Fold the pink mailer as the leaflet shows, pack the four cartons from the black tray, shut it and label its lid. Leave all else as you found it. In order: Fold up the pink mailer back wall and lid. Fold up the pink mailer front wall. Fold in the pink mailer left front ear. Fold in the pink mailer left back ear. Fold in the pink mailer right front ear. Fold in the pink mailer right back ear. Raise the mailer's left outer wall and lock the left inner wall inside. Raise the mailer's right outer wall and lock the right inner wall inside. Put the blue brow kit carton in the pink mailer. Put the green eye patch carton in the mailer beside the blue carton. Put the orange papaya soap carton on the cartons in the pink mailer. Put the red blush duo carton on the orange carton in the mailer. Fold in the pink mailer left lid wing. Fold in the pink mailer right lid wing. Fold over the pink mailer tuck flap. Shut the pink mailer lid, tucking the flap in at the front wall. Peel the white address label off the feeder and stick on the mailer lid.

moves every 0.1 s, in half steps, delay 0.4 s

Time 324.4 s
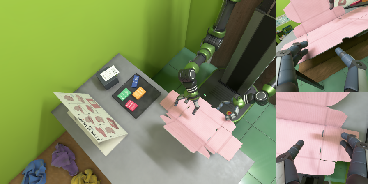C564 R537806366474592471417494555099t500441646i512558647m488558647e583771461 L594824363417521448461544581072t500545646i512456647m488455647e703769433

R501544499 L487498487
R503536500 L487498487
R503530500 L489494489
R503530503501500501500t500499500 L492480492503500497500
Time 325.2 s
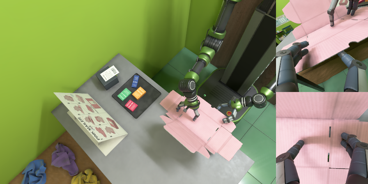C564 R538821362479595477421497561099t500442645i512558647m488559646e582770458 L590823359417521448461544581072t500545646i512456647m488455647e699771429

Rm500497501 L475446475518496487500
L469452469517496489500t500498499
Rt500496500 L463458463517494489500
Rm500496501 L459468459517494489500
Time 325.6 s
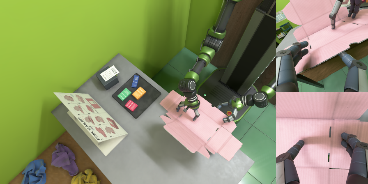C564 R538821362478595477421497561099t500443645i512558647m488560646e582770458 L589816357419529449463541583074t500547646i512456647m488455647e700771429

L458476455517494489500t500497500
Rt500496501m500496502 L456488453517494489500t500496500
L455498452517494489500
L456510453517492489500t500495501
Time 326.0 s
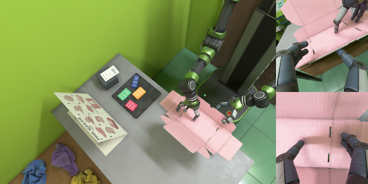C564 R538821362478595477421497561099t500442645i512558647m488559646e582770458 L585810353423540451464536586075t500548645i512456647m488455647e695773424

Rt500496500 L460516458514494489500t500494501
L482508482507496496500
L506496506497500503500
Rt500495499m500496502 L530490530489502508500t500495500
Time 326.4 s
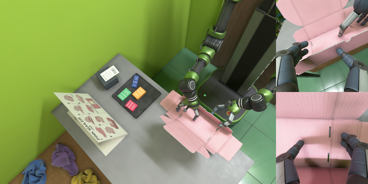C564 R538820362478595476421497561100t500442646i512558647m488559646e582770458 L579808347427549453464531588075t500548645i512456647m488455647e686775416

L545488542486502511500t500498500i500497500m500498500
L558484544487502510500t500500501
L566478538t500502500i500497500m500497500
L571480520501498499500t500505500i500497500m500496500
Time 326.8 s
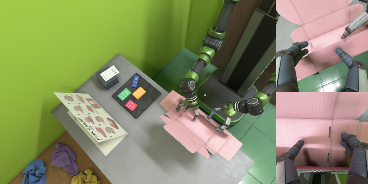C564 R538820362479595477421497561100t500441646i512558647m488558646e582770458 L577808345429552454464529589072t500545646i512456647m488455647e686775415

Rt500495499m500496501 L574486497511496492500t500505500i500497500
L574498475523492483500t500507500i500496500m500496500
L572508456530490476500
L571516446535488473500t500505500i500495500m500496500
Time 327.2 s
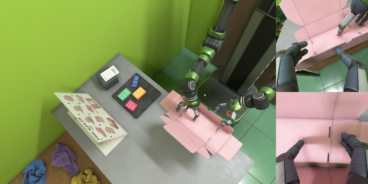C564 R538820362478595477421497561100t500441646i512558647m488558647e582770458 L586805351426546452463532587075t500545646i512453647m488453647e695773425

L571518441537488472500t500504500i500495500m500496500
L572520439537486469500t500504500i500495500m500495500
L569522439535486470500t500504500i500496500m500495500
L561538442533488473500
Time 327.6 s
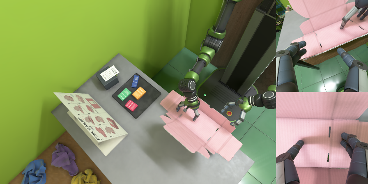C564 R538821362478595477421496561100t500441645i512558647m488558646e582770458 L598805348432558455462525589085t500552646i512450647m488449647e691773427

L548554449528490477500m500498500
L530548465518494484500
L514530480510496490500
hold
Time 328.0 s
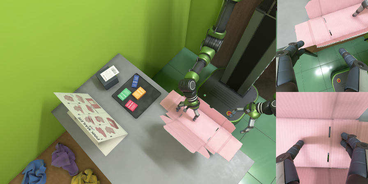C564 R538821362478595477421496561100t500441645i512558647m488558646e582770458 L610809339446576464459513590095t500556646i512444647m488444647e683775419

hold
Rt500494500
L499500499
hold
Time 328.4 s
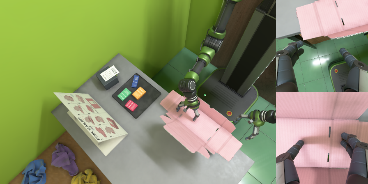C564 R538821362478595477421497561100t500441645i512558647m488558646e582770458 L616816334453583471457507590097t500557646i512444647m488443647e681776414

hold
L497502497
L496504496
hold
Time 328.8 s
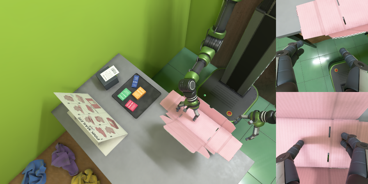C564 R538820362478595477421497561100t500441646i512558647m488558646e582770458 L616816333454584470456508590097t500557646i512444647m488443647e681776413

Rt500494499
Rm500496502 L497502497
hold
hold
L484496484
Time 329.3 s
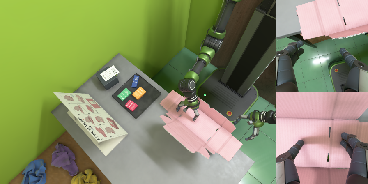C564 R538820362478595477421497561100t500441646i512558647m488558647e582770458 L615816333454584470456508590097t500557646i512444647m488443647e680776413

L470492470
L459490459
L455490455t500502500i500498500m500499500
L455490455501504501500
L455492455504508504500t500502500i500498500m500498500
Rt500495499m500496501 L450492459504512504500t500502500
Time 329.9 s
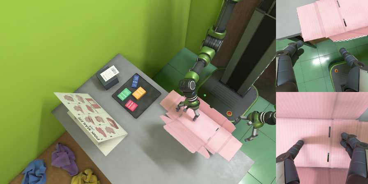C564 R538820362478595477421496561100t500441646i512558647m488558647e582770458 L613815331454584470456508590097t500557646i512444647m488443647e679776409

L445492465506512506500t500502500i500498500m500497500
L441492477506512506500t500502500m500498500
L438494489507512504500t500503500i500497500m500498500
L438496500508510497500t500502499
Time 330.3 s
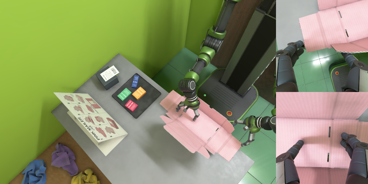C564 R538820362478595477421496561100t500441646i512558647m488558647e583770458 L606813324453584473459506591101t500560646i512442647m488442647e674775399

L439498513510508490500t500502499m500498500
L446502523513502479500
L455504531516496470500
L465506535517490463500
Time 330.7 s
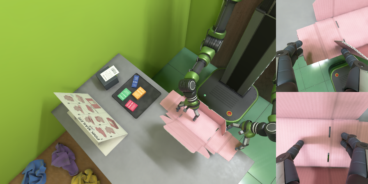C564 R538821362478595477421497561100t500441645i512558647m488558646e583770458 L596812320449583479465502594105t500562646i512440647m488440647e669774391

L476510541517486460500
L484512544517484460500
L492514545517480460500t500499500
L497512542517480463500t500500501m500501499
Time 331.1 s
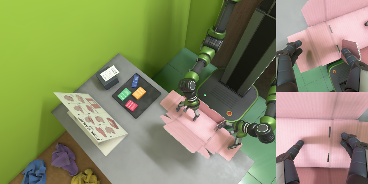C564 R538821362478595477421497561100t500441645i512558647m488558646e582770458 L588813324459590486466499594107t500563645i512439647m488438647e664772386

L499508533514480466500t500500501
L492494508510486479500t500501500
L484474482504492493500
L483446469494500511500m500499500
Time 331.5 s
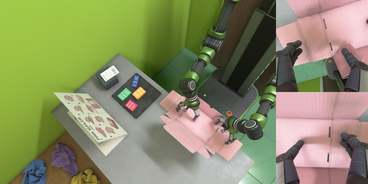C564 R538821362478595477421497561100t500441645i512558647m488558646e583770458 L586814331481598492457499590106t500562645i512439647m488438647e659771385

L489424469486504525500
L494408475480506534500
L497408480479506538500t500498500i500503500m500503501
L500436480484508533500t500494501m500506501
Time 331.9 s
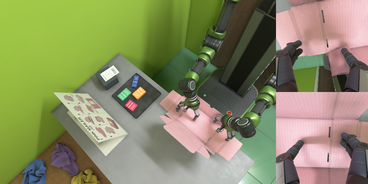C564 R538821362478595477421496561100t500441645i512558647m488558646e583770458 L585812332491599495450500587106t500562646i512439647m488439646e655769382

L501470482489510525500t500485502i500510502m500513502
L503496480493512518500t500498500i500500499m500501500
Rm500496502 L503508480494512514500t500492500i500507500m500506500
L503512480494512514500t500502499i500499499m500500499
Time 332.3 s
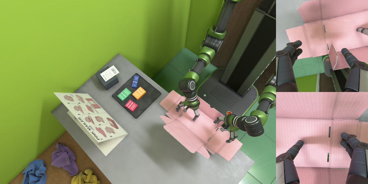C564 R538821362478595477421496561100t500441645i512558647m488558646e582770458 L584799329474596486453500588104t500562646i512440647m488440647e659771384

L503512480494512514500t500498499i500503499m500503499
L504514479494512514500t500499500i500502500m500501500
L504512479494512514500t500490500i500508500m500507500
L503512480496512513500t500498500i500503500m500503500
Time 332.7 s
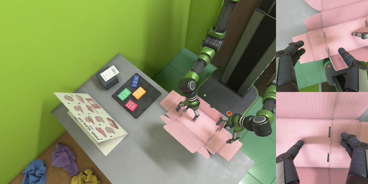C564 R538821362478595477421496561100t500441645i512558647m488558646e583770458 L584797325463591484459499591089t500553646i512446647m488447647e661771384

L503514480496512513500t500498500i500503500m500503500
L500516477496514513500t500488499i500511500m500511500
L500518475494514514500t500497500i500504500m500504500
L496520473494514514500t500497500i500504500m500504500
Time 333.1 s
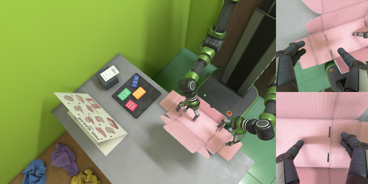C564 R538821362478595477421496561100t500441645i512558647m488558647e583770458 L584799322454588484465499594081t500548646i512450647m488451647e662771384

L493524470496512513500t500495499i500505499m500505499
Rt500496500m500496501 L482536459496510513500t500499500i500503500m500501500
L466550446497508511500i500502500
L449566435499506507500t500502500
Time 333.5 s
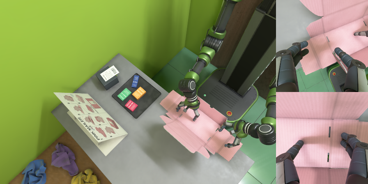C564 R538821362478595477421496561100t500441645i512558647m488558647e583770458 L584801319447583486473499596068t500542646i512457647m488458647e663771382

L439570431
L452554449
R503530503t500495500 L472532472
hold
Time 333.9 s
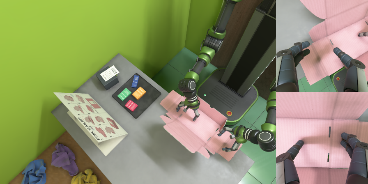C564 R538821362478595477421497561100t500441645i512558647m488558646e582770458 L581807312440579487478499598065t500541646i512459647m488459647e660768375

Rm500495502
hold
hold
L479510504499500499500
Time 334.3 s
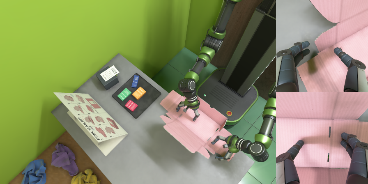C564 R538821362479595477421497561100t500441646i512558647m488558646e582770458 L574815304439579488480499598065t500542646i512459647m488459647e655763368

L459516513
L446516525500500497500
L451508538t500499500i500501500m500501500
L473498547
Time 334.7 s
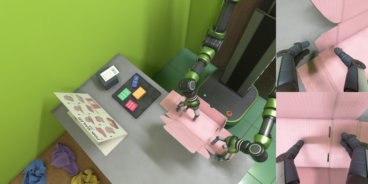C564 R538820362478595477421497561100t500441646i512558647m488558647e582770458 L573815305440579488479500598065t500542646i512459647m488459647e654763368

L499488549500498500500m500500499
L518480547500494503500t500495500i500504500m500504500
L525478551500492503500t500488498i500509499m500510499
Rt500495499 L520478557501492501500t500479496i500516498m500518498
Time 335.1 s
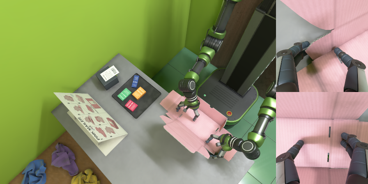C564 R538820362478595477421497561100t500441646i512558647m488558647e582770458 L566817310441580488479500598065t500541646i512460647m488459647e651763369

L510482561500492500500t500479495i500517497m500519497
L496486561500490500500t500505502i500499501m500500501
L483492559500490500500t500512503i500496501m500495502
L467498555501490501500i500494501
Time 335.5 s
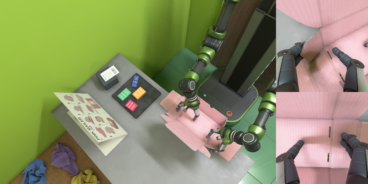C564 R538820362478595477421497561100t500441646i512558647m488558647e582770458 L569813318440579485476500597048t500530644i512466646m488465646e657768378

Rm500495501 L459506550501490501500t500504500m500498500
L449512540500490500500t500501500i500503500
L445518530500490500500t500499500i500501500m500501500
L442522516499492501500t500495499i500505499m500504499
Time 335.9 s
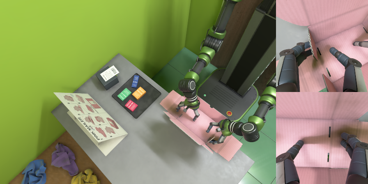C564 R538821362478595477421497561100t500441645i512558647m488558647e582770458 L567812327441579482470500595050t500533645i512464647m488468647e660771386

R503528503t500495499i500501500m500496502 L449522506500492503500t500493499i500505499m500505499
R503520503 L477506508t500493499i500507499m500506499
R503510503t500494499i500502500m500497502 L508482517t500503501i500503501m500498501
R503500503m500498502 L528450520i500502501
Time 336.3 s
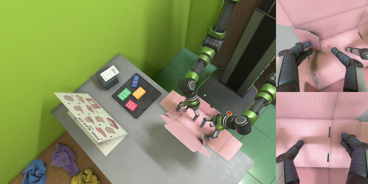C564 R538821362478595477421497561100t500440645i512558647m488558646e582770458 L559814333442579478465500594050t500533645i512463647m488468646e659772388

R501488504t500494500m500499502 L531422517500500500500
R501472507m500499501 L528404511m500498500
R501456507t500501501m500501500 L524400510t500504500i500498500m500496500
R501444507t500504501m500503499 L521426507501496496500i500497500
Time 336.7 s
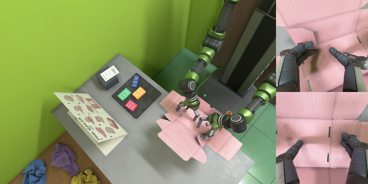C564 R538821362478595478421496561105t500437645i512559647m488558647e583770458 L558812335442578477463500593045t500531645i512468647m488470647e659772390

R503440508t500505501 L517458503503494492500i500496500m500496500
R503440511t500503500m500502499 L511484497506490489500t500504500i500496500m500496500
R503442517499498501500t500501500i500501500m500503499 L510494496506490489500i500496500m500496500
R503450528497496503500t500504501i500497500m500498500 L508498494506488489500t500505500i500495500m500495500
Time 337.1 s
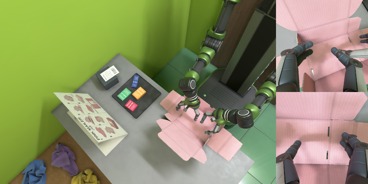C564 R538815363478595478421496561107t500435645i512560647m488558648e583770459 L562798336443579477462500593051t500535646i512467647m488467647e661773391

R501458541494494503500t500501500i500501500m500501500 L510498496504488487500
R503470554493492504500t500504500i500498500m500497500 L511498497504488487500t500505500i500494500m500495500
R501480561492492506500t500499500i500501500m500501500 L511498497504488487500i500496500
R503488562493492507500t500503500i500497500m500497500 L510500496506490489500t500506500i500494500m500494500
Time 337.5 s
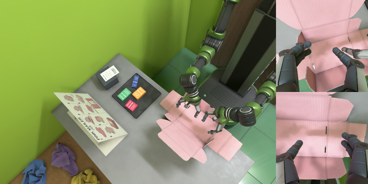C564 R538806365478595477420496560105t500438646i512560647m488561647e583770460 L563796335449583476457500590059t500539645i512463647m488462647e660772390

R503490565493492507500t500499500i500501500m500501500 L511500494507490487500t500504500i500496500m500496500
R501492564493490507500i500500499m500499500 L511502494507488487500t500506500i500494500m500494500
R503492565493490507500t500499500i500501500m500501500 L511502494507488487500t500504500m500496500
R503492565493490507500m500499500 L510502496504488487500t500506500i500494500m500494500
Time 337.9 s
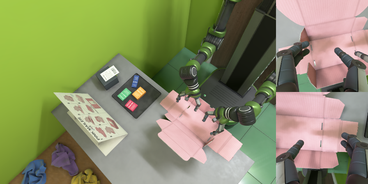C564 R539802374476593472418496557102t500440646i512559647m488559647e586773467 L565796334456587475451500587069t500544646i512457647m488457647e659772389

R503492565492490506500t500499500m500501500 L511502494504490487500t500504500
R503492565492490506500t500503500i500496500m500498500 L510504496504490487500t500506500i500494500m500494500
R501492564492490506500t500501500i500499500m500499500 L511506494506488489500
R503490562493492507500t500506500i500496500m500496500 L511512494506488489500t500506500i500495500m500494500
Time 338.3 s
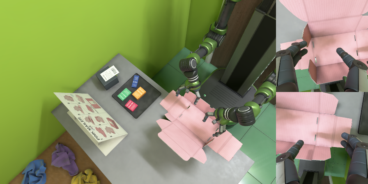C564 R539800384474591467415495552102t500440646i512559647m488559647e591775475 L567796333464590476446501584080t500549646i512452647m488452647e657771388

R503492562493492507500t500500499i500501500m500499500 L508520494506488489500i500496500
R504492564493492507500t500502500i500497500m500498500 L507538496504490490500t500504500i500496500m500496500
R503496565493490507500t500498500i500501500m500500499 L504558496503492492500
R501506561493490507500 L501576496
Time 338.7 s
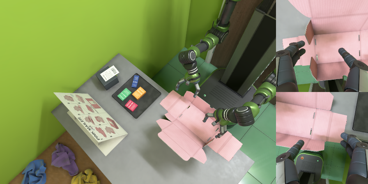C564 R539799394473588461412495548098t500442646i512557647m488558647e597776482 L569797332472593477441502581092t500555646i512446647m488446647e656771387

R501520552494492506500i500501500m500501500 L500586497
R500538537496494504500 L499584499
R497550520 L499576499
R496558507 L499562501
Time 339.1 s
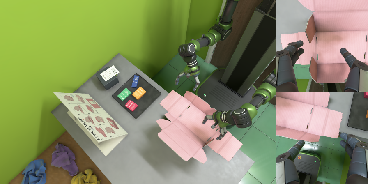C564 R539798404472585456410493543097t500443646i512557647m488556646e603776488 L569806331478595478437503578099t500559646i512442647m488443647e655770387

R496560501 L499548501
R497562500 L500538503
R499558499 L500532503
R499542499
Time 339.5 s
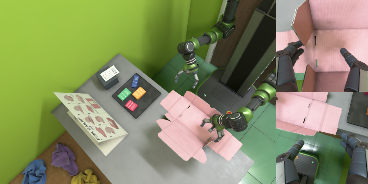C564 R538805408472584453409492541098t500442646i512557647m488557647e607775491 L569818331478595478437504578099t500559646i512442647m488442647e656771388

R499524496 L503532503
hold
Lm500502501
Lt500502500
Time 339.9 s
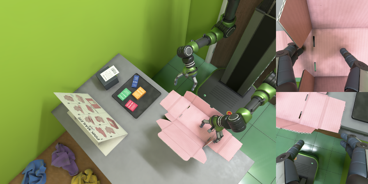C564 R538814408472584453409492541098t500442646i512557647m488557647e607775491 L568820331477595477437503578100t500558645i512442647m488441646e656771387

Lm500503501
R499500499
Lm500503502
R494502497
Lt500502500m500504502
R496502496 Lm500504502
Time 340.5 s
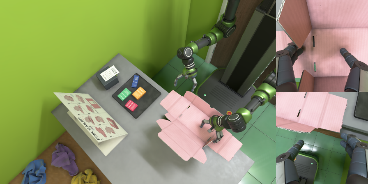C564 R538816408472584453409492541098t500442646i512557647m488557647e607775491 L568821331477595478437503578100t500558645i512442647m488441645e656771387

Lt500503500
Lt500503501
Lm500505502
hold
R490498490 Lm500505502
R477494475 Lt500503500
